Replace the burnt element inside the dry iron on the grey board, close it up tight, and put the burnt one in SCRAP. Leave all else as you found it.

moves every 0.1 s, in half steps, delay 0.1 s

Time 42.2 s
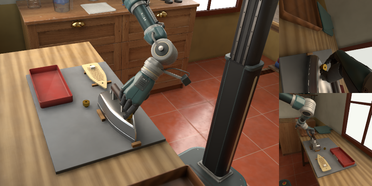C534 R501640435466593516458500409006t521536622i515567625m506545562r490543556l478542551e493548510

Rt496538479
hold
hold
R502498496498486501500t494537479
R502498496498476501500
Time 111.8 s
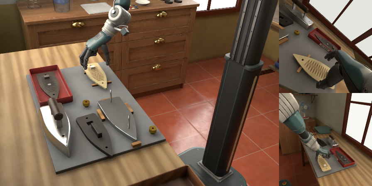C534 R463647525498600499410497457085t515497625i524596625m506597625r490540566l479539560e500536589

R500526500
R498534501
R501536502
R501530502
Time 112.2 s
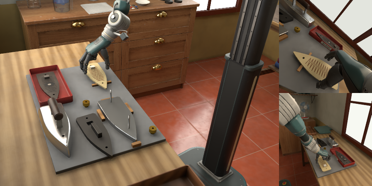C534 R463653525498600499410497457085t515497625i524596625m506597625r490540566l479539560e500541586

R504520499
R503510500
hold
R502500499
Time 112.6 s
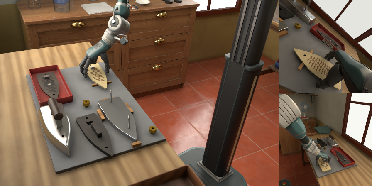C534 R463656525498600499410497457085t515497625i524596625m506597625r490540566l479539560e500543585

hold
Rt500505500i500495500m500494500
Rt500511500i500489500m500489500
Rt500511500i500488500m500488500
Rt500510500i500488500m500501500
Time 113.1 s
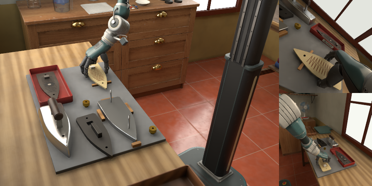C534 R463656525498600499410497457070t515503625i524588625m506589625r490540566l479539560e500543585

Rt500504500i500499500m500499500
Rt501514500i500497500m500494499r500500497l500500498
Rt502523499i499491500m500489499l501500497
Rt502524499i499489500m500489499r500500497
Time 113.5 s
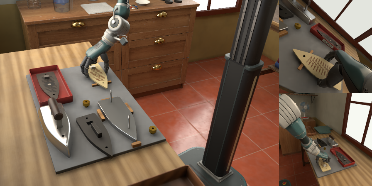C534 R463656525498600499410497457069t515505624i524588625m506589625r490540564l479539558e500543585

Rt501525498i499487499m500487498r500500497l501501497
Rt501524498r500500497
Ri499487500r500500497l500500498
Rr500500497l500500498
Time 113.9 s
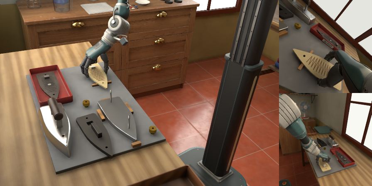C534 R463656525498600499410497457068t515505625i524588625m507589625r490540561l479540555e500543585

hold
Rr500501497l500501498
hold
R504496499
R504494499r500501499l500501498
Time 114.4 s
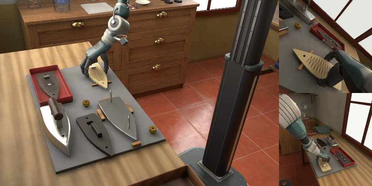C534 R463656525498600499410497457068t515505625i524588625m507589625r490541558l479541553e500543585

R503482500
R502468499
R503450498r499501499
R505434496
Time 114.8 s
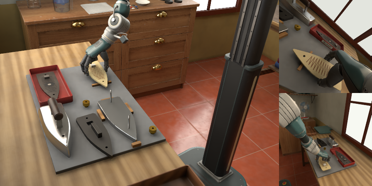C534 R463652525498600499410497457068t515505625i524588625m507589625r490542557l478542551e500539587

R507428485
R515438467e495470506
R527458443e487492485
R536478421e481514467
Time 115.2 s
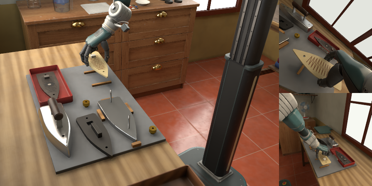C534 R465639521497600499410497457068t515505625i524588625m507589625r490542556l478542551e500533589

R542492405e477532452
R544496398e475538442
R544496398e474538435
R546498397
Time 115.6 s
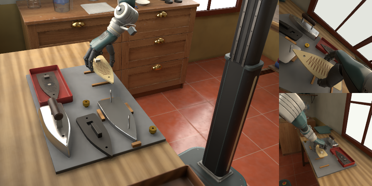C534 R473638501497600499410497457068t515505625i524588625m507589625r490542556l478542551e494541577

R546498397
R547498398
R547498398500498500500e487536415
R546498397e491534410
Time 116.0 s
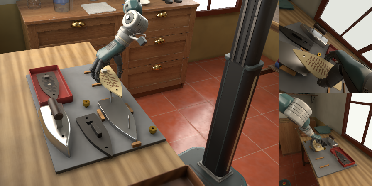C534 R482638480497600499410497457068t515505625i524588625m507589625r490542556l478542551e491550560

R541498400e498532412
R540498409e504530418
R534498428e506522434
R523496451e504514455
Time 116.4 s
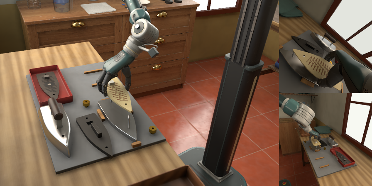C534 R489638462498600499410497456068t515505625i524588625m507589625r490542556l478542551e491555546

R513496473e502506476
R506498488
hold
hold
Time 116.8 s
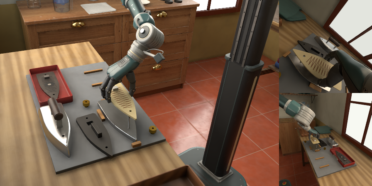C534 R492638454498600499410497456068t515505625i524588625m507589625r490542556l478542551e492557539

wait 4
R503500500
R501502502499500498500
R500504500
R498506501
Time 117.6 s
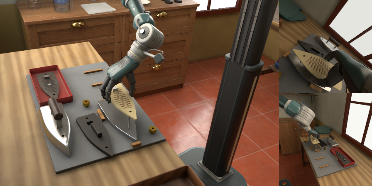C534 R492638455498600498410498456068t515505625i524588625m507589625r490542556l478542551e492558540

R500508500497500500500
R502510499
R502510499
R503510500
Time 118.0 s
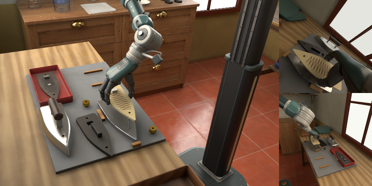C534 R491640455499600497410497457068t515505625i524588625m507589625r490542556l478542551e493559540

R503508500
R503506500
R503502498
hold
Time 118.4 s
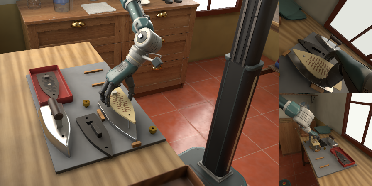C534 R491642455499600497410497456068t515505625i524588625m507589625r490542556l478542551e494559540

hold
hold
R503502500
R503508500
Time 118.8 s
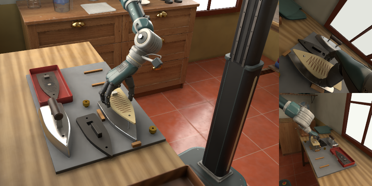C534 R491643454499600497410497456068t515505625i524588625m507589625r490542556l478542551e494560540

R503516500
R503522500
R503528500
R502528499e506508488
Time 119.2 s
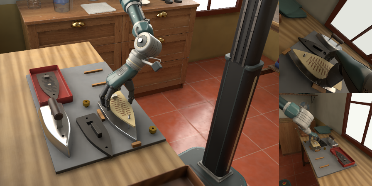C534 R491647455499600497410498456068t515505625i524588625m507589625r490542556l478542551e495562539

R502526499
R502522499
R504516502
R503508500
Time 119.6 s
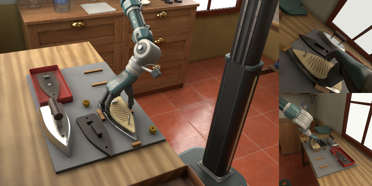C534 R491652455499600497410498456068t515505625i524588625m507589625r490542556l478542551e496563538

hold
R502502499t502518499i499490500m500491500r500501500
Rt500506500i500497500m500497500
Rt500499500i500501500m500501500r500499500
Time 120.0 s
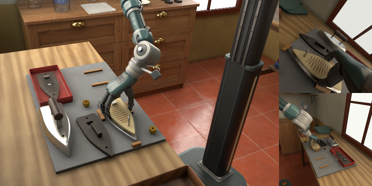C534 R491653454499600497410497456069t515505624i524588625m507589625r490543556l478542551e497564537

Rt500499500r500499500
Rt500499500i500502500m500502500
Rt500498500i500502500m500502500
Rt500494500i500506500m500506500r500500501l500499501
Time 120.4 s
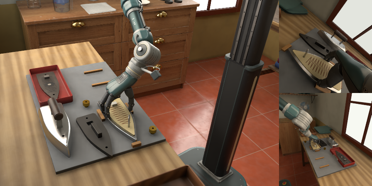C534 R491653455499600497410497456073t515503624i524590625m507591625r490542556l478542551e497564537

Rt500492500i500506500m500506500r500498503
Rt500493500i500505500r500499506l500499504
Rt500499500
Rr500500503l501499506
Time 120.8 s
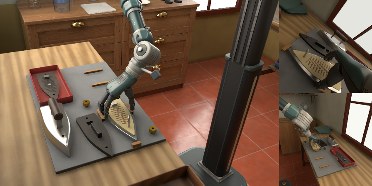C534 R491653455499600497410497456087t515495624i524597625m507597625r490540561l478540554e497564537

Rr500500502
Rr500500502l501499504
Rr500500502l500500502
Rr500500502
R503498500r500500502
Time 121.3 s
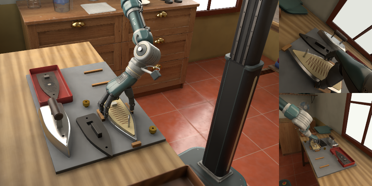C534 R491653455499600497410497456086t515496625i524597625m507597625r490540565l478539559e497564537

R503490500
R502478499
R500462497
R497452492t500502500i500498500m500498500
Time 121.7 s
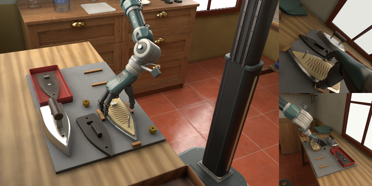C534 R491649454499600497410497456086t515496625i524597625m507597625r490540566l478539559e496562538

R487448479501498502500t500506501i499497500m500497500e480472490
R474450462501496502500t500501500i500499500m500499500
R460466442503494500500
R449482428503492500500
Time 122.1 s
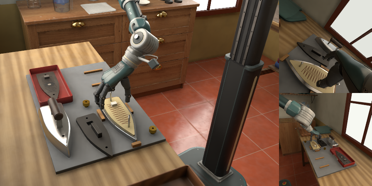C534 R486640447498600498411497454082t515499625i524595626m507595625r490540566l478539559e492557534

R448502426501492502500e503492436
R453516436501494502500e508496437
R466526453
R479528471498498501500
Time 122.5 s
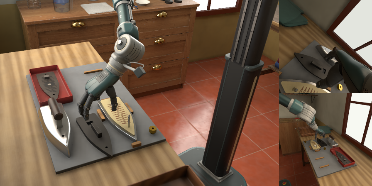C534 R475642434498600499413498450083t515498625i524595626m507595625r490540566l478539559e494557522

R493528488498498501500
R499520496
R503510498
R503504500
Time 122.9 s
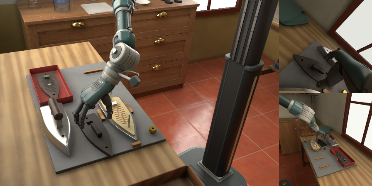C534 R474647432498600498414497450083t515498625i524595626m507595625r490540566l478539559e496559519

hold
hold
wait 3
R503506500
R503516500
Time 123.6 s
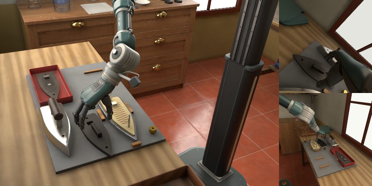C534 R474647432498600498414497450083t515498625i524595626m507595625r490540566l478539559e496559519

R504528499
R502536499
R502538499
R503532500
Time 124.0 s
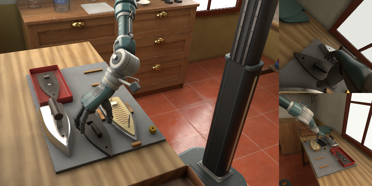C534 R474653432498600498414497450083t515498625i524595626m507595625r490540566l478539559e499563517

R503520500
R503512500
hold
Rt500501500
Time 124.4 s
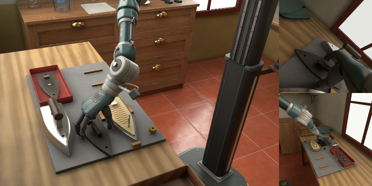C534 R474657432498600498414497450083t515497624i524595626m507595625r490540566l478539559e501565516

hold
Rt500503500i500498500m500497500
Rt500508500i500492500m500491500
Rt500513500i500489500m500488500
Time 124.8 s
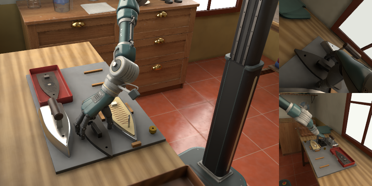C534 R474657432498600498414497450079t515498624i524592626m507592625r490540566l478539559e501565516

Rt500513500i500489500m500488500
Rt500514500i500502500m500501500
Rt500509501
Rt501521500i499491500m499491499r500500499l501500499
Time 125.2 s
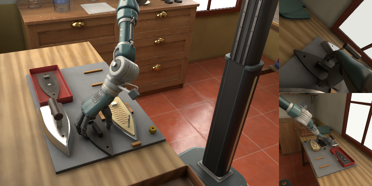C534 R474657432498600498414498450070t514505624i524590626m507590626r490540566l478539559e501565516

R500502500t503540494i498478498m499478496r500500497l501500497
Rt505554485i498471496m499471493
Rt505555484r500500497l501500497
Rt505555483r500500497
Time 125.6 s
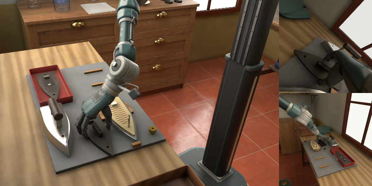C534 R474657432499600499414498450065t514506625i524585626m506586625r490540562l479539556e501564516

Rl500500498
Rt505554484r500500497l500500498
hold
Rr500501497l500501498
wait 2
R501498502r500501498l500501498
R501492502e494492499
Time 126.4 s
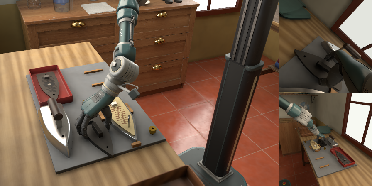C534 R474657432498600499414498450065t514506625i524585626m506586625r490541558l479541552e501564516

R501476502e485484503
R503456500t505554483r499502499
R503426498
R504404499
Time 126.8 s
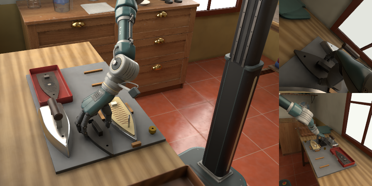C534 R474653433498600499414497450065t514506625i524585626m506586625r490543556l478541551e497561519

R514408512
R526426528500502500500t505553484e472468536
R545452551502504499500e482482546
R557470567502506499500t504551485i498474496m500474493e489494555
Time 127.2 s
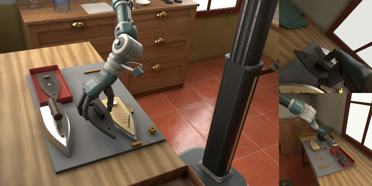C534 R477637436497600498413497451065t514507625i524586626m506587626r490543556l478541551e492555527

R566488576500508497500e497504557
R562492571499508498500t504550486i498475496m499475493e500506550
R546492553e502504536
R532494534502502499500t504549487i497476497m499476494e501502522
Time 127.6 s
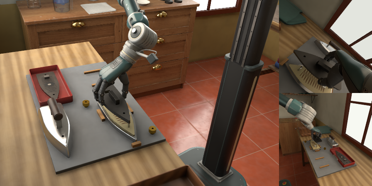C534 R490636451498600498411498455065t514506625i524585626m507587626r490543556l478541551e491556539

R515494514e500500507
Re500498500
Rt504550486
Ri498475496m499475494
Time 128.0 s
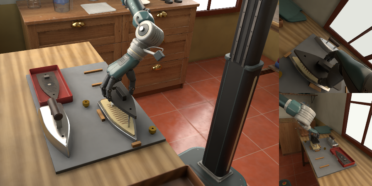C534 R492636454499600499410498456065t514507625i524586626m506587626r490543556l478541551e492556540

R503492500
hold
hold
hold
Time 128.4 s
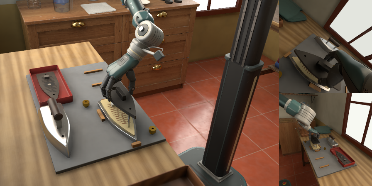C534 R492636454499600499410499456065t514507625i523586626m506587626r490543556l478541551e492556540

R502494499
R502496499498500501500
R502500499
R502504499
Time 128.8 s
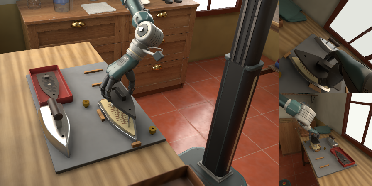C534 R492637454499600498410498456065t514507625i523586626m506587626r490543556l478541551e492557540

R500506497
R502506499
R502504499
R504502499
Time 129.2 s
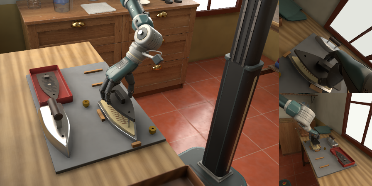C534 R491640454499600498410498456065t514507625i523586626m506587626r490543556l478541551e493558540

R504498499
hold
hold
R503498500
R503504500
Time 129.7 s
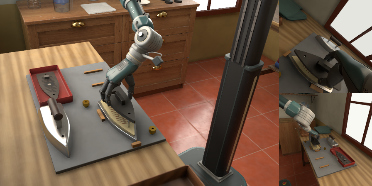C534 R492640454499600498410498456065t514507625i523586626m506587626r490543556l478541551e493558539

R503512500
R503516498e504508492
R502520499e505508489
R503524500t503550486e506510491
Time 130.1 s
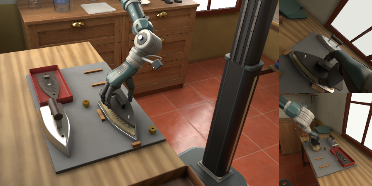C534 R492644454498600498410498456065t514507625i523586626m506587626r490543556l478541551e494560538

R503522500e507510492
R503516500e505508494
R503508500e504506495
R503502500e502502496
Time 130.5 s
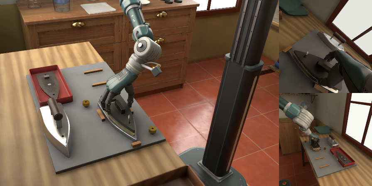C534 R491650454499600498410498456065t513507624i523586626m506587626r490543556l478541551e496563537

R503498500e500500497
R502502499t502539493i499481498m500480496e500500497
Rt501514500i500494500m500493499e499500498
R503500500t501500500i500501500m500501500
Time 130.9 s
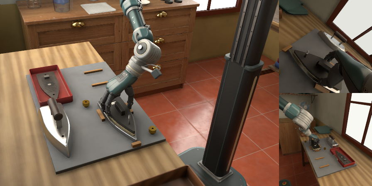C534 R491651454499600498410498456065t513506624i523586626m506587626r490543556l478541551e496563537

Rt500499500i500502500
Rt500499500i500502500m500502500
Rt500499500i500502500m500502500
Rt501496499i500505500m500506500r500499501l500499501
Rt501491499i500511500m500510500r500499502l501498503
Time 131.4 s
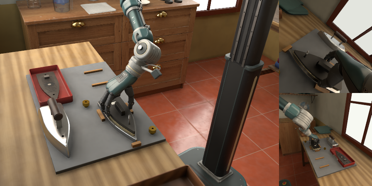C534 R491651454499600498410498456072t513503624i524589626m506590626r490543556l478541551e496563537

Rt501493500i500510500m500509500r500498506l501498505
Rt501497500i500505499m500504499r500499504
Rt501502501i500499500m500499500r500499506
Ri500497500m500497500r500499505l500500502
